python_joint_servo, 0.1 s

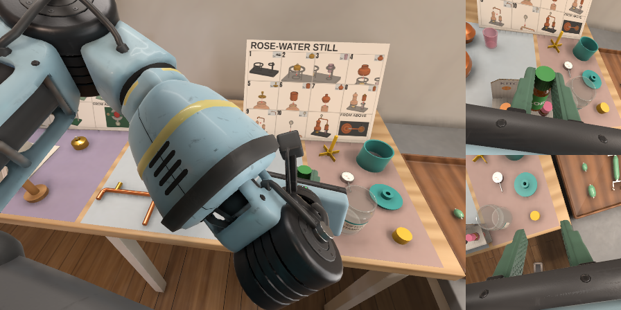R joints 151 69 -105 119 -88 82 45, 486 -327 1095, 41 4 -91, 9 -100 -1, 43. L joints 132 8 -109 129 37 -98 -53, 457 -14 1016, 88 -9 -47, -5 -99 9, 21. Torso joints 414. Base. Head 18 46. Camera 186 24 1322, 66 21 -72, 31 -95 0
right.servo_j([2.630, 1.198, -1.830, 2.084, -1.530, 1.425, 0.793])
right.gripper.move(0.043)
left.servo_j([2.310, 0.131, -1.898, 2.260, 0.653, -1.708, -0.922])
left.gripper.move(0.021)
torso.move(0.414)
base.move(0.000, 0.000, 0.000)
head.move(0.314, 0.803)

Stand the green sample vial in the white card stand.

right.servo_j([2.640, 1.197, -1.824, 2.082, -1.523, 1.433, 0.792])
left.servo_j([2.276, 0.049, -2.055, 2.250, 0.475, -1.730, -0.872])
left.gripper.move(0.000)
torso.move(0.411)
head.move(0.311, 0.804)
